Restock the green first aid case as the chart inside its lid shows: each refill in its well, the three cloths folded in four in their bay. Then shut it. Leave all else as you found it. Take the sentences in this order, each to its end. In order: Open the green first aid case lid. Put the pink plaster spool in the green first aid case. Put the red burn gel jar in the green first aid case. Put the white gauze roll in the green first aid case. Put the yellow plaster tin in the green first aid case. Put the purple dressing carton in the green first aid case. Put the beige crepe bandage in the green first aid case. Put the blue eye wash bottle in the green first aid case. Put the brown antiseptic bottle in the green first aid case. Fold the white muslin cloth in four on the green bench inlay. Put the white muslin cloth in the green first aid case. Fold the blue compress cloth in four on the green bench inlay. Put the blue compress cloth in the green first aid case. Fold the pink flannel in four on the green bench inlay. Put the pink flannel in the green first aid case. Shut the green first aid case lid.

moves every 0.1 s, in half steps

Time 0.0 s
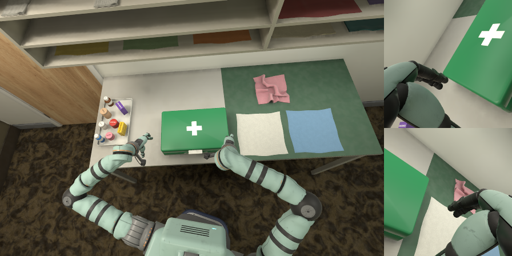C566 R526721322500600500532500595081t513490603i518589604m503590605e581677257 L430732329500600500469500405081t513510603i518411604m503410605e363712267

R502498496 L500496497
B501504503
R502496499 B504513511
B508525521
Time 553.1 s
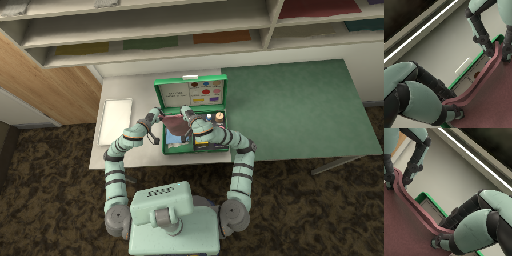C566 R477703357472589535465456583002t513528606i518542605m504543606e550727322 L452703356525589538473544414000t513470606i518458606m505458606e390731316

B501513500
B501507500
hold
hold
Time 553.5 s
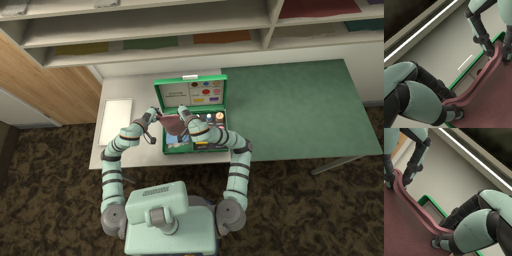C566 R474703358472589535465456583002t513528606i518542605m504543606e546727322 L450703357525589538473544414000t513470606i518458606m505458606e386731316

hold
hold
hold
hold
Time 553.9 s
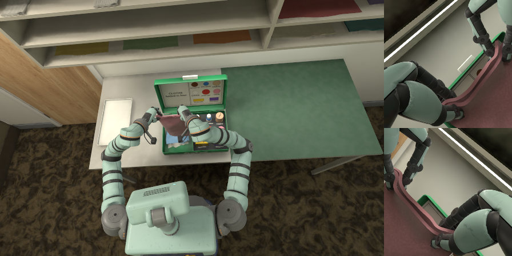C566 R474703358472589535465456583002t513528606i518542605m504543606e546727322 L450703357525589538473544414000t513470606i518458606m505458606e386731316

hold
hold
hold
hold
hold
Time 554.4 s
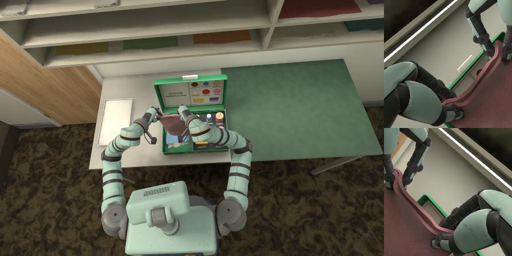C566 R474703358472589535465456583002t513528606i518542605m504543606e546727322 L450703357525589538473544414000t513470606i518458606m505458606e386731316

hold
hold
hold
hold
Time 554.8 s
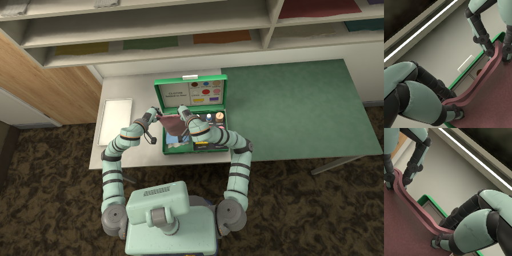C566 R474703358472589535465456583002t513528606i518542605m504543606e546727322 L450703357525589538473544414000t513470606i518458606m505458606e386731316

hold
hold
hold
hold
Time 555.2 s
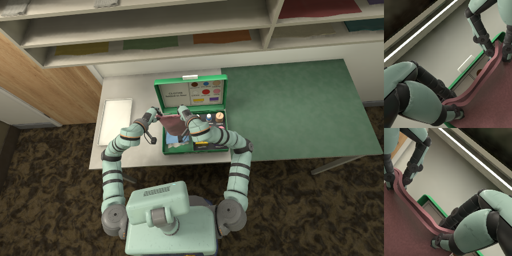C566 R474703358472589535465456583002t513528606i518542605m504543606e546727322 L450703357525589538473544414000t513470606i518458606m505458606e386731316

hold
hold
R493506492 L493506492
R485516489 L485516489500502500500
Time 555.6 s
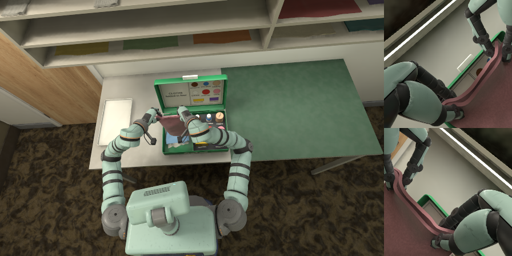C566 R474705357472589535466456583002t513528606i518542605m504543606e546728322 L449705356525589538473544414000t513470606i518458606m505458606e386732316

R477526485 L478526487
R474532482499498498500 L474532485498502501500
R477534485 L476534484498502501500
R482534489 L481534487498502501500
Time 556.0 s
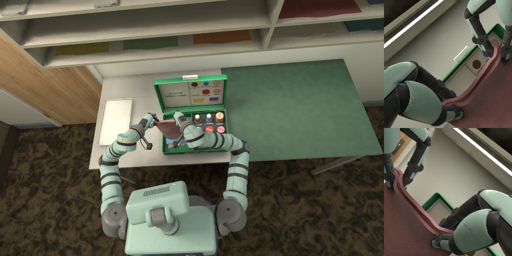C566 R468712355472590535465457583002t513528606i518542605m504543606e544732322 L444712353525589537472543414000t513470606i518458606m505458606e380739312

R488532489 L488530492e494538484
R495528494497498500500 L495528497497502500500e502536487
R499526498 L499528498e502530487
R501526502499500498500 L500526500498500501500e504526489
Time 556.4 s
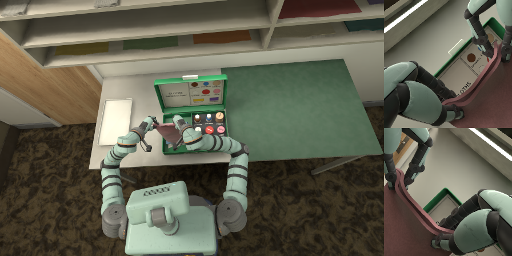C566 R467719354472590533464458583002t513528606i518542605m504543606e543738321 L443719353526590535471542414000t513470606i518458606m505458606e379746309

R501524502499500498500 L501524502497500503500
R500522503 L500522503
R500518506499500498500 L500518506
R501516510 L501514510
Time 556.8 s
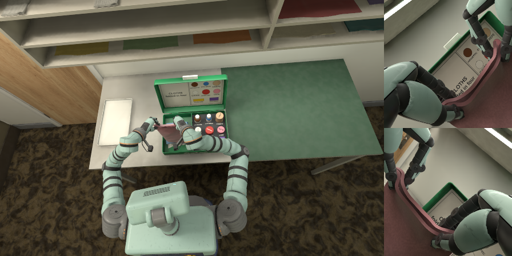C566 R467725356473591533464459584002t513528606i518542605m504543606e544742319 L443725355525591534470541414000t513470606i518458606m505458606e379751307

R500510516497502500500 L500512516498498501500
R500508521 L500510521
R501508528500502500500e492514497 L499506527498498501500
R500508531500502500500 L500506531
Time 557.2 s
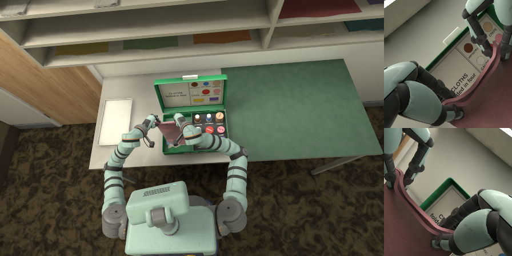C566 R467728362474591532465460585002t513528606i518542605m504543606e543744319 L443728361524591533471539413000t513470606i518458606m505458606e381752306

R502508530499502498500 L500508531500498500500
R501508528 L499510530498498501500
R501508528 L501508528
R502510530499500498500 L501508528498500501500
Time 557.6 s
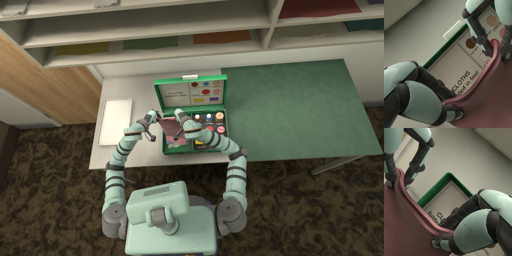C566 R467730369475592531465462586002t513528606i518542605m504543606e542745319 L443730368523592532472538412000t513470606i518458606m505458606e383753307

R502510530497500500500 L502510530
R502512530497500500500 L502512530498500501500e515508503
R502512530 L501512528497500500500
R502512530499500498500 L501512528497500500500
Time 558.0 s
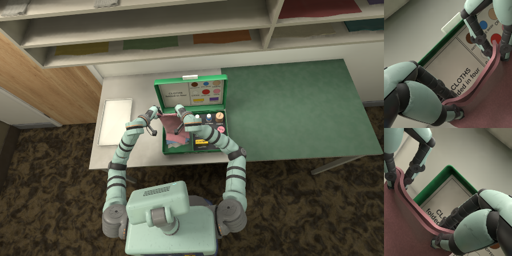C566 R467734376475593529465464586002t513528606i518542605m504542606e541745319 L443734375523593530471536411000t513470606i518458605m505458606e386754308

R502514527497500497500 L501512528498500501500
R502514527497500500500 L501514528498500501500
R502516527497500500500 L502516527498498501500
R502518527496500498500 L501516526497498503500
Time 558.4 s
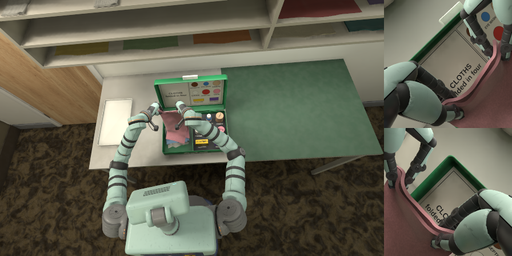C566 R467738383476594526464467587002t513528606i518542605m504542606e540745319 L443738382522594528471533410000t513470606i518458605m505458606e388753309

R502518527 L501518526496500501500
R502516524499500498500 L501518526
R501516523497500497500 L502516524498500501500t504466483
R501518523 L501516523
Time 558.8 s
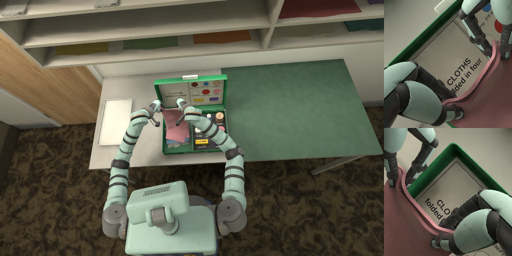C566 R467743389478595524464469588002t513528606i518542605m504542606e538745320 L444743388521594525471531409000t513470606i518458605m505458606e390752310

R504518523499500498500 L501518523497500503500
R503518521497500497500 L503518521
R503518521 L503518521500500503500
R503516521499502498500 L501518520498498504500
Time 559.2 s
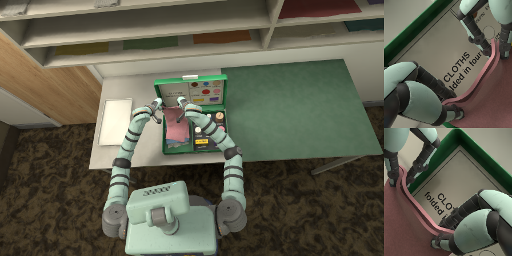C566 R468748395479595522463471588002t513528606i518542605m504542606e536745320 L444748394519595524470529409000t513470606i518458605m505458606e392752311

R502516517499502498500 L502516517
R503518513 L502516514
R503520510499500498500 L501518510
R502518509 L501520507
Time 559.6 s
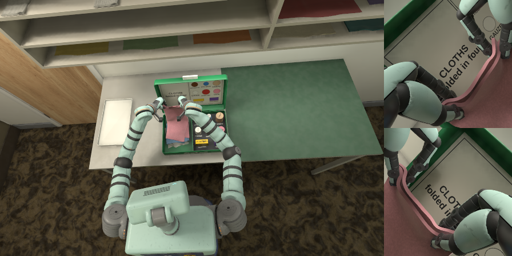C566 R468753398480596521463473589002t513528606i518542605m504542606e535745320 L444753397519595523471528409000t513470606i518458605m505458606e394752311

R502518509500502500500 L502520506500498500500
R502518506 L501518504
R501514502502502499500 L500514503
R502508499 L500508500500498500500
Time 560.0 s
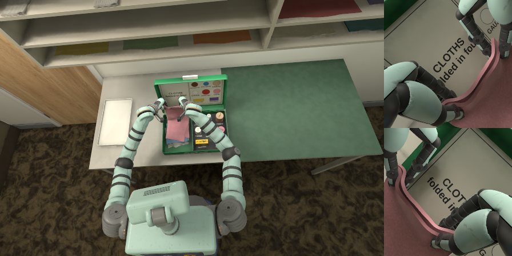C566 R468757400481596522465472589002t513528606i518542605m504542606e534747319 L445757399518596523472528408000t513470606i518458605m505458606e395753311

R502502499500502500500 L500502497
L500498497
hold
R502498496
hold
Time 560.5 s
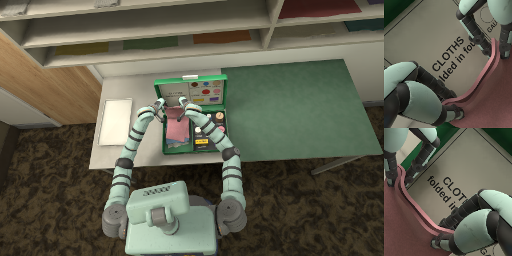C566 R469758400481596522465472590002t513528606i518542605m504542606e534747319 L445758399518596523472528408000t513470606i518458605m505458606e395753311

hold
R501496492 L501498492
R503498485 L500498484
R503500476 L500500476
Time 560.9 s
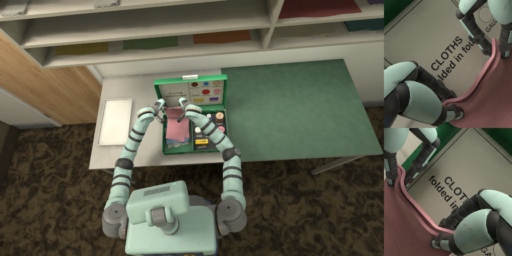C566 R469758399481596522465472590002t513528606i518542605m504542606e535748319 L445758398518596523472528408000t513470606i518458605m505458606e394754310

R502500472501500502500 L501500470
R502502469 L502502469503500500500
R502504469 L502504469
R503506466503498500500 L501506467
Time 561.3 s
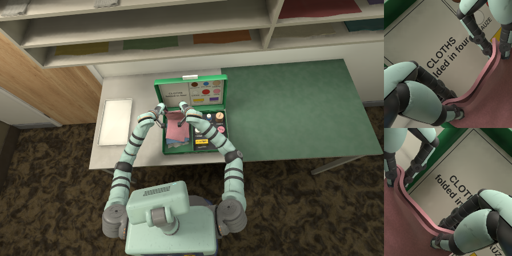C566 R469759392480595523466471590002t513528606i518542605m504542606e538752316 L445759391518595525473529408000t513470606i518458605m505458606e392759307

R503506466 L500506469500500500500
R503508466501502502500 L502506469502500499500
R503508466 L502508469503500500500
R501508467503500500500 L500510469503498500500
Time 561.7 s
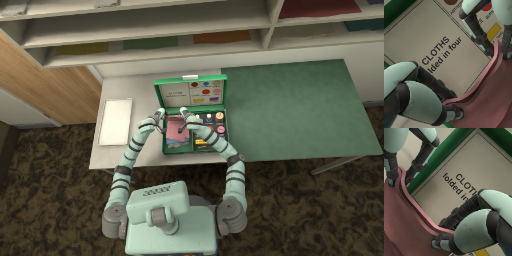C566 R469761385479595525466469589002t513528606i518542605m504542606e541757313 L446761385519595526473531409000t513470606i518458605m505458606e390764303

R501512467503500500500 L500512469502498499500
R501512467503502500500 L501512470502498499500
R501510467 L502512472503498500500
R502512469503502500500 L501512473504500502500
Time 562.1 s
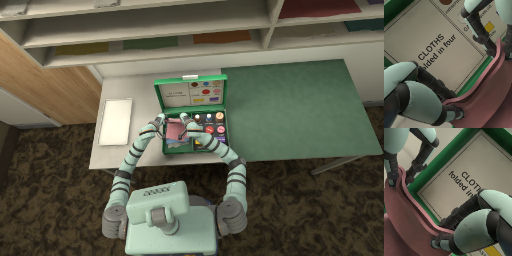C566 R470764378479594527467467589002t513528606i518542605m504542606e543762309 L446765379519594529475533409000t513470606i518458605m505458606e389769298

R502514472 L501514473504500502500
R501514473503502500500 L500514476503498500500
R501514473504502499500 L499514477503498500500
R499514474504500499500 L500514476504498499500
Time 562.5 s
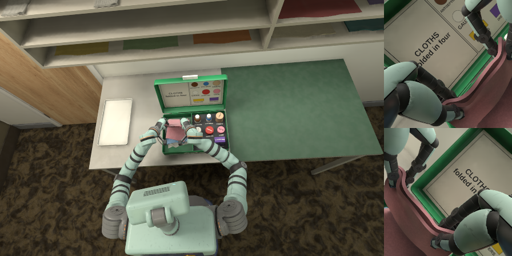C566 R470768373480593531469464588002t513528606i518542605m504542606e544767305 L446768374518593532475536410000t513470606i518458605m505458606e387773293

R500516476503500500500 L502514477
R502514477503502500500 L500514479503498500500
R502514477503502500500 L499514480
R500514479 L500514482503500500500
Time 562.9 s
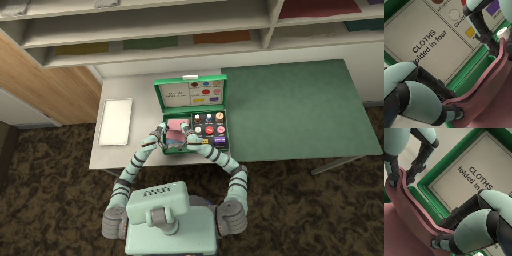C566 R470772368480592533470462587002t513528606i518542605m504542606e546771301 L446772369518592534477538410000t513470606i518458605m505458606e387777288

R501514480503500500500 L501514483
R501514480 L501516483503498500500
R501514483501502502500 L501514483
R501514483 L500514484
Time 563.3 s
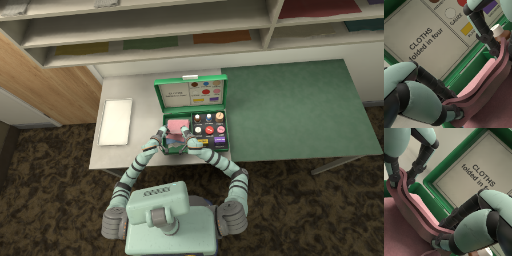C566 R470776364479591535471460587002t513528606i518542605m504542606e547774297 L446776366518591536478540411000t513470606i518458605m505458606e386780283

R501512483 L500512484
R502510487502500499500 L500510487503500500500
R501506492503500500500 L501506492
L499502496
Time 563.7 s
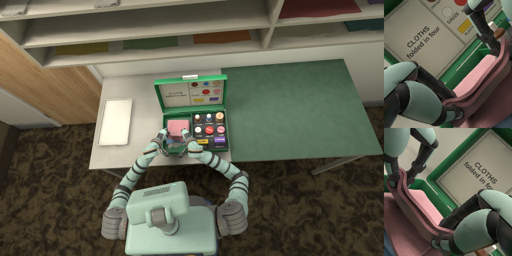C566 R470779362479591536471459587002t513528606i518542605m504543606e547776294 L446779363518591537478541412000t513470606i518458606m505458606e385782280

hold
R502498499
hold
Lt504467483m499511494
Rt502525489i498487493m499496496 Lt502476489i498512494m499504496
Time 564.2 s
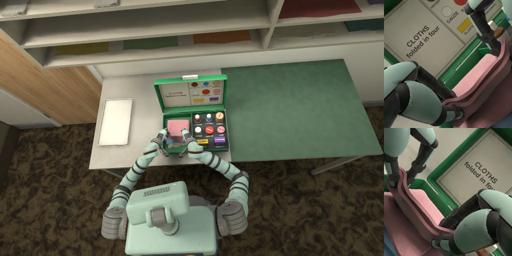C566 R470779362479591536471459587002t513528606i518542605m504542606e547776294 L446779363518591537478541411000t513470606i518458605m505458606e385782280

Rt500506497i499505500m499508499 Lt501495497i499496499m499492499
Rt499493499i500516501m499513500 Lt499509499i500484500m498486500
Rt500490499i500517499m500515500 Lt499512499i498483500m499485499
Rt500488499i500516498m500512500 Lt499514500i498484499m499488500
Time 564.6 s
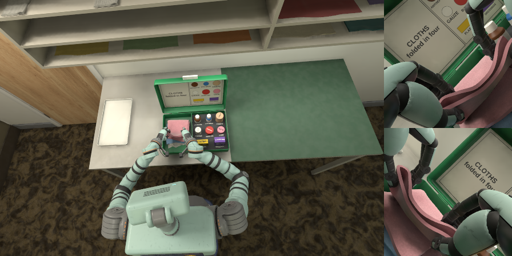C566 R470779362479591536471459587017t513525604i518554606m503554605e547776294 L446779363518591537478541411017t513475604i519446606m504446605e385782280

Rt500494500i500507499m500506500 Lt500507500i499494500m499494500
Ri500501500 Lt500502500m500498500
Ri500498501
Rt500501500 Lt500499500i500501500m500501500
Li500501500
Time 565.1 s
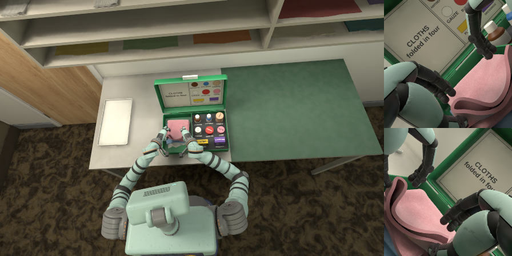C566 R470779362479591536471459587029t513519604i518560605m503560605e547776294 L446779363518591537478541411028t513481604i518440605m503441605e385782280

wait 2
R500496494 L500496494
R501494489t500499500i500501500 L501494489i500499500m500499500
R500488484 L501490486t500501500
R500484482m500501500 L501486483
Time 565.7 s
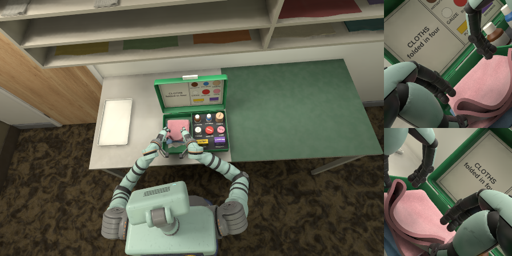C566 R470778360479591536471459587029t513518604i518560605m503560605e547777293 L446778362518591537478541411029t513481604i518440605m503440605e385782279

R501482483e503496503 L500482482m500499500
R501480486t500499500i500501500 L499480480t500501500i500499500
R504474489496498498500 L499474480496502501500
R506468489493498498500m500501500 L497468479493502501500m500499500
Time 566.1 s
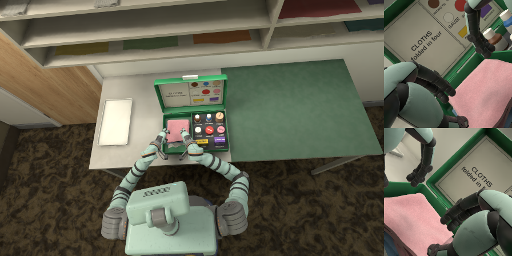C566 R471774357479591535470460587031t513518604i518561605m503561605e547776294 L446774358518591536477540411031t512482604i518439606m503439605e386783279

R508464491492496497500 L494462481491504502500
R509460495490496495500t500499500i500501500 L491458487490506503500t500501500m500499500
R513454500489496496500 L489454494488506505500
R516448500488494495500 L487450498488506505500i500499500m500499500
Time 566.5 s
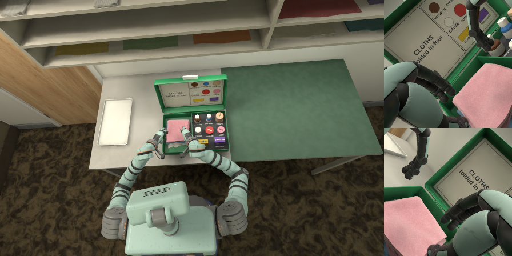C566 R473766356481594527467468589033t513517604i518562605m503562605e546772299 L444766355517594529473532409032t512483604i518439606m503438605e386779285

R518442500485492492500 L484442500484506506500
R521440500484494490500e502446546 L482438500482506507500
R520448501485494492500 L484446500485504507500
R514458501489496494500 L489460499488504505500
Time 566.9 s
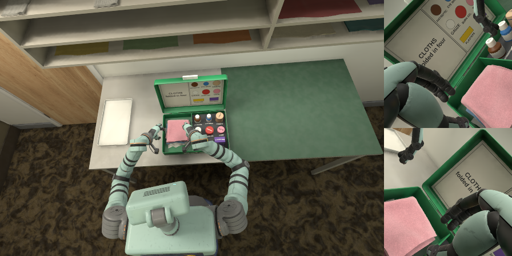C566 R477754356485598515461480590033t513517604i518562605m503562605e547762308 L440754355513598517468520408033t512483604i518438606m503437605e386769296

R507476499 L495476497494502502500
R503490497
hold
hold
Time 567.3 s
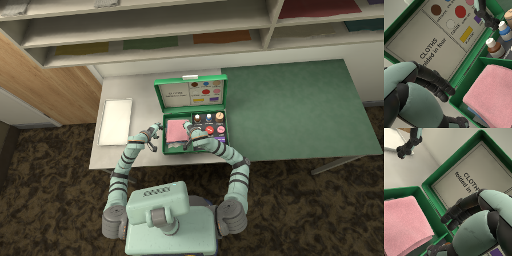C566 R478751356487598513460483590033t513517604i518562605m503562605e547759310 L439751355513598514467518407033t512483604i518438606m503437605e385766298

R510482505500504506500t500499500i500501500m500501500 L488498492500504500500t500502500i500499500m500499500
R522466513496508511500t500498500m500502500 L476498484502508499500t500503500i500497500m500498500
R531450521496514517500 L462498474503512497500t500504500i500497500m500497500
R539438527497518521500t500498500i500502500m500502500 L449500468503516497500e464518465
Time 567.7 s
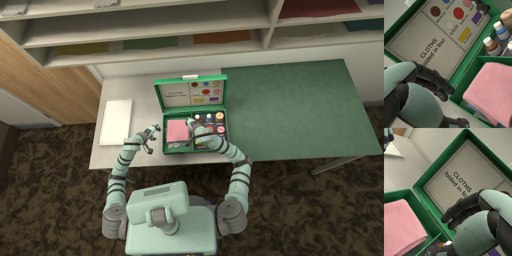C566 R482745359480597512467482593036t512515604i518563605m503564605e550756311 L434752352514598514462519410037t512486604i518435606m503436605e380768295

R540434534497518521500 L444498466504518499500t500504500i500497500m500496500e463518460
R537436540497518521500t500498500i500502500m500501500 L446498468503518500500t500502500m500498500e464512458
R532438541497518521500 L446500468502516499500t501504500i500495500m500496500e465510456
R528440542497518521500m500501500 L446500465502516499500t501502500i500498500m500498500e466512458
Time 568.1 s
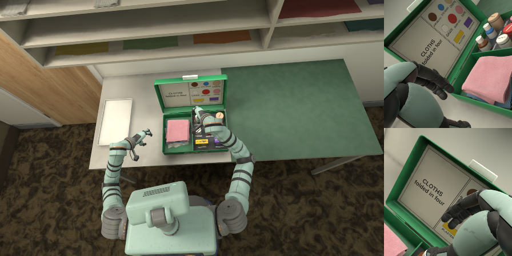C566 R490731368466593513483480597039t512514604i518565605m503565605e552749313 L422752345518597515450522416044t512489604i518432606m503432605e372771285

R522442547497518521500 L444500466502518499500t500505500i500495500m500495500e468510459
R519442552497520521500 L446500468502518499500t500502500i500498500m500498500e470508459
R515440558495520522500 L446500468503518497500t500505500i500495500m500495500e475506458
R514438565497520524500 L446498468503516497500t500502500i500498500m500498500e476504460
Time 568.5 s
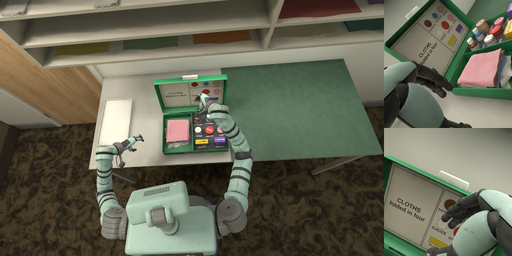C566 R494718381452587515500483599040t512513604i518565605m503566605e549742318 L410753337521597515440525424052t513493604i518428606m503428605e365773275

R512442569498522523500 L458498473502512499500t500504500i500496500m500496500
R510446570497520521500 L470500481500510500500t500503500
R506456569499516517500 L485498489
R504468566500512513500
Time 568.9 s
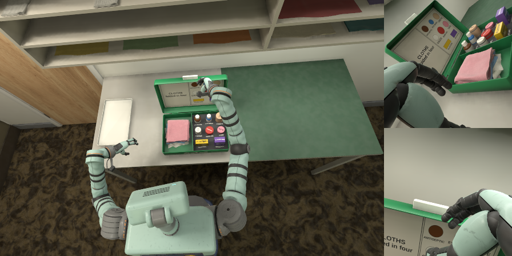C566 R496707397441579519516488598040t512513604i518565605m503566605e542731323 L403753333523596514435526429059t513496604i518425606m503425605e361773269

R503482558501508507500
R499494551
R494500545503502500500
R490504540
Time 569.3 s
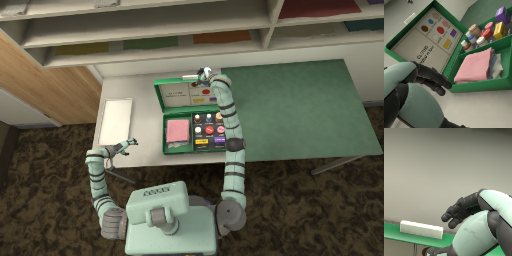C566 R495705409439577520519489598040t512513604i518565605m503566605e537723325 L403753333523596514435526429059t513497604i518424606m503425605e361773269

R489510539
R487518535
R487520525
R492516515
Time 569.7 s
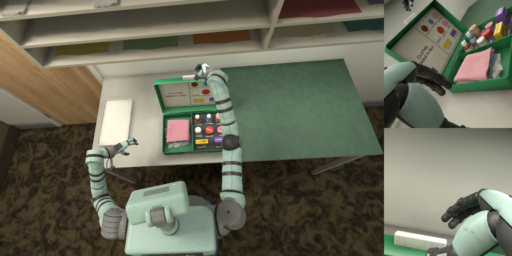C566 R492708418439577521520489597040t512513604i518565605m503566605e532719326 L403753333523596514435526429059t513497604i518424606m503425605e361773269

R497510505
hold
hold
hold
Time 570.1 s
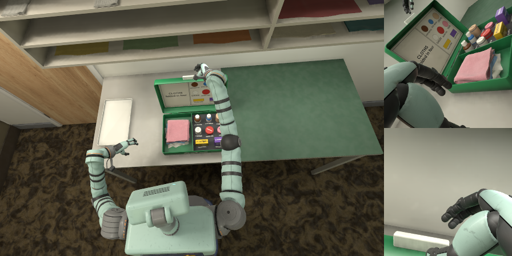C566 R492710419440577522520488597040t512513604i518565605m503566605e531719326 L403753333523596514435526429059t513497604i518424606m503425605e361773269

R497502497t500501500i500499500m500499500
R493506498t500503500i500497500m500497500
R490510501t501504500m500498500
R489512502t501512498i500492499m500496499
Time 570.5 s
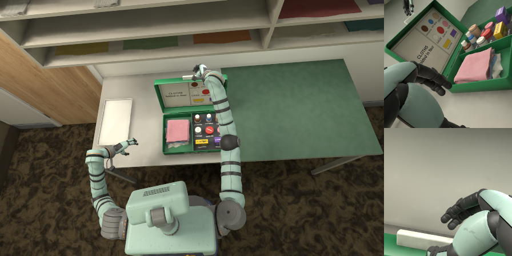C566 R490712419440577522520488597035t513516604i518563605m503563605e530720326 L403753333523596514435526429059t513497604i518424606m503425605e361773269

R490512501t500503500i500497500m500496500
R492510499t500506499i500495499m500497499
R492510499t500498501i500499500m500499500
R492508499
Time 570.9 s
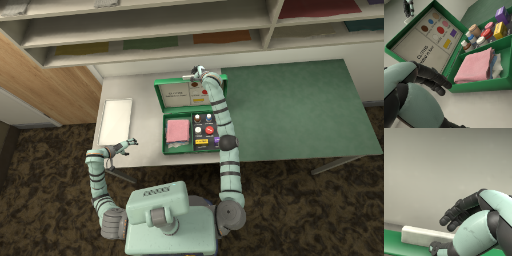C566 R487716420440577522520488597026t513521604i518558605m503560605e529721326 L403753333523596514435526429059t513497604i518424606m503425605e361773269

R494506500t500506499i500495499m500497500
R499502498t500501500i500499500m500499500
Rt500504499i500498500
R502498496t501513497i499493498m500496499
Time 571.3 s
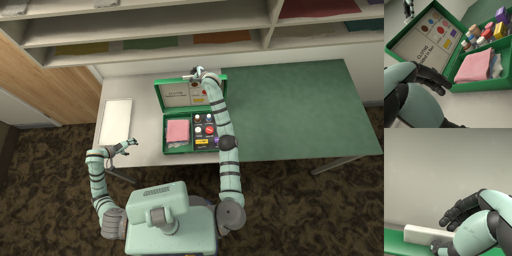C566 R487717421440577522520488597021t513524604i518556605m503559605e528721326 L403753333523596514435526429059t513497604i518424606m503425605e361773269

Rt500500501i500501500m501500500
Rt501507498i500495499m500497499
Rt500495501i500502502m500499501
Ri500499501m500497501
Ri500499501m500497501
